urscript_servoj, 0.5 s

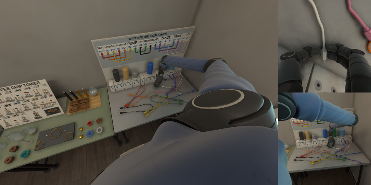R joints 42 66 -61 74 -68 -12 -15, 665 -712 2, 2 1 -100, -28 96 0, 15, tips 0 -22 158, 15 12 159, -15 19 160. Torso joints 875. Base. Head -34 52. Camera 117 -52 904, 51 -35 -79, -57 -82 0
servoj([0.7319, 1.1499, -1.0708, 1.2933, -1.1783, -0.2151, -0.2688])
rq_move(230)
set_thumb([0.000, -0.022, 0.158])
set_index([0.015, 0.012, 0.159])
set_middle([-0.015, 0.019, 0.160])
set_torso([0.875])
set_base([0.000, 0.000, 0.0000])
set_head([-0.6011, 0.9014])

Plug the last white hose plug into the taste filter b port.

servoj([0.7302, 1.1479, -1.0721, 1.2891, -1.1737, -0.2151, -0.2728])
rq_move(255)
set_thumb([0.000, -0.011, 0.154])
set_index([0.015, 0.004, 0.156])
set_middle([-0.015, 0.011, 0.157])
set_base([0.000, 0.000, -0.0004])
